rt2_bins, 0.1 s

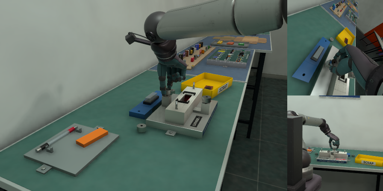R 647 -19 82, 1 0 -100, 16 -99 0, 17, tips 15 24 124, 15 69 126, 6 44 74, -10 40 66, -21 39 60. Camera 269 613 346, 56 -75 -36, -80 -60 0

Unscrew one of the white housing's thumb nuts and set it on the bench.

0 128 128 127 128 127 125 210 128 128 128 128 128 128 128 128 128 128 128 128 128 128 128
